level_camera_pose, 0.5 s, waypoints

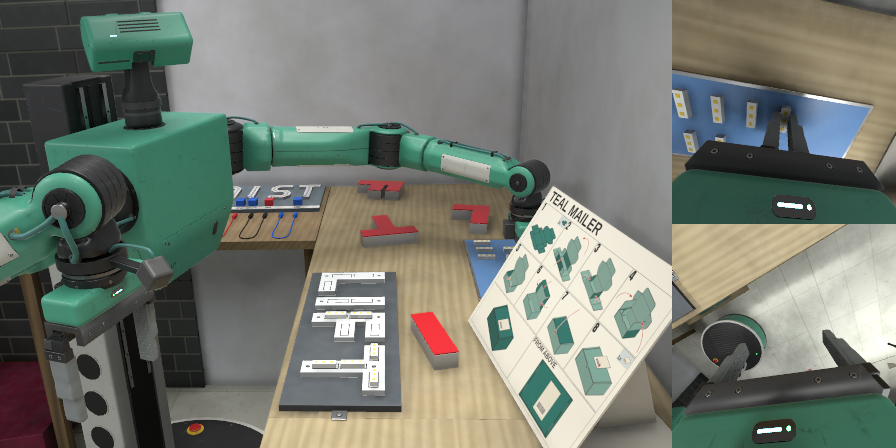R -260 384 603, 0 100 0, -35 0 -93, 110. L 387 588 1293, 0 100 0, -9 0 -100, 12. Base. Camera 606, -1 34 94, 100 4 0
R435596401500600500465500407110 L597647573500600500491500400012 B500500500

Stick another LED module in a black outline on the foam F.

L597643573500600500490500400007
